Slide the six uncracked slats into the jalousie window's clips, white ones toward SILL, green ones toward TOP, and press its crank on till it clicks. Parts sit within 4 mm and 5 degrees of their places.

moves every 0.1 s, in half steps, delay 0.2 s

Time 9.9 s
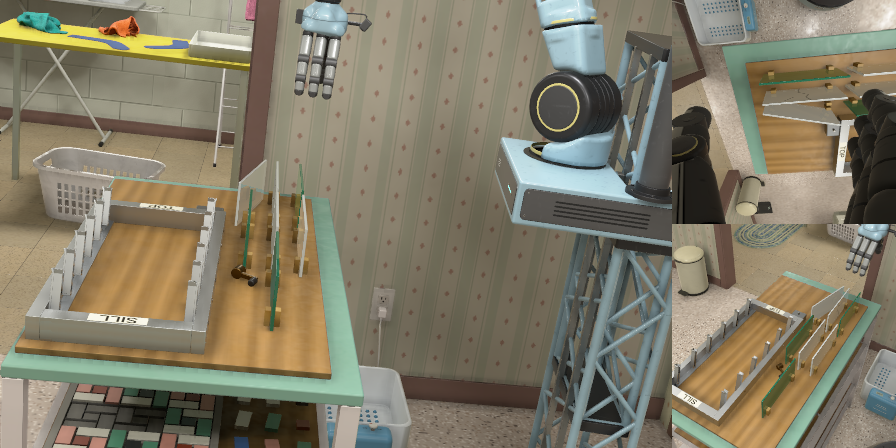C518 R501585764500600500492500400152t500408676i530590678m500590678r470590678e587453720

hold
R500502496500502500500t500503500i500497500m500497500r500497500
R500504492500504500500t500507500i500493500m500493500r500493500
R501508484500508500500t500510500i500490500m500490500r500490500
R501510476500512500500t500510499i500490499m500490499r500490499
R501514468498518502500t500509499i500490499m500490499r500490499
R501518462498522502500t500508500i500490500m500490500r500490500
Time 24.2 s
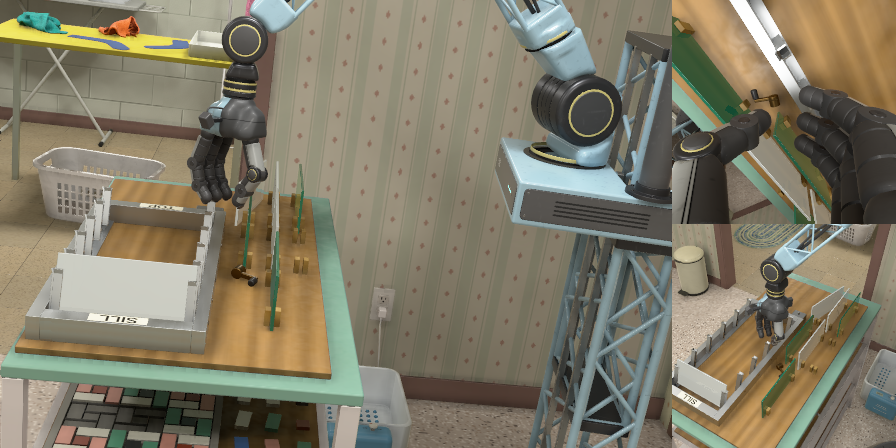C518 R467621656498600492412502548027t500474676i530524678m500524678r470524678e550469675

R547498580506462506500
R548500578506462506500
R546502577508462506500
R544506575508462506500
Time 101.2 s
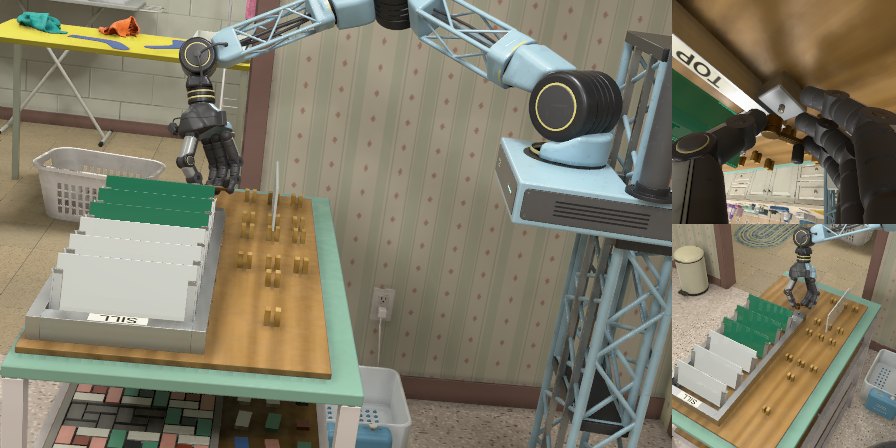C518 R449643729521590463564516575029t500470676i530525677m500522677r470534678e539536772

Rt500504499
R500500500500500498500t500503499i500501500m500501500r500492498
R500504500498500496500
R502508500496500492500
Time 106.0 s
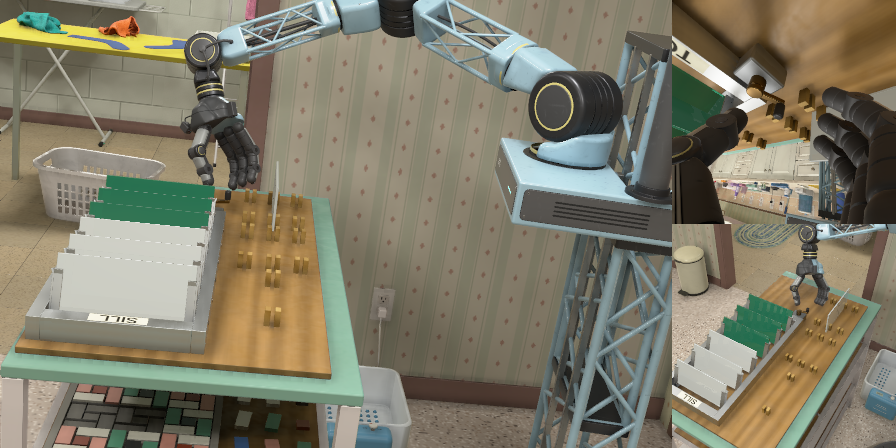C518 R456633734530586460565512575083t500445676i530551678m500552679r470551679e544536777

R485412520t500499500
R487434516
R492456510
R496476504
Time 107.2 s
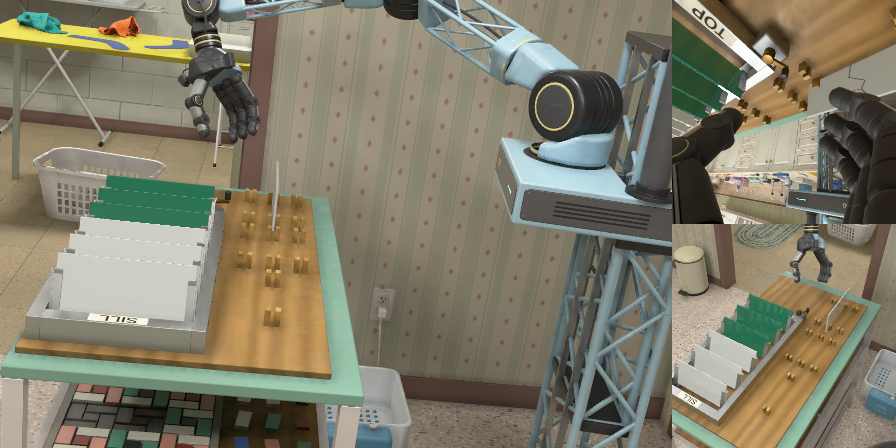C518 R453613738531586460565512575089t500442676i530555678m500555678r470555679e544528774

hold
hold
hold
hold
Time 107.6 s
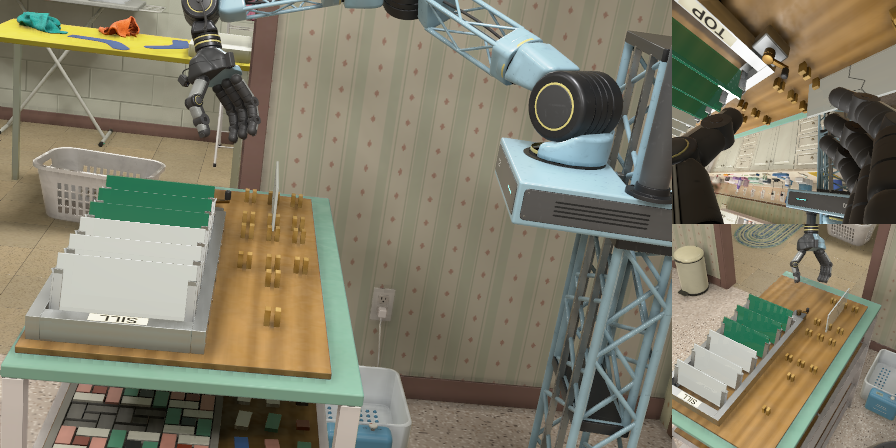C518 R453613738531586460565512575089t500442676i530555678m500555678r470555679e544528774

done
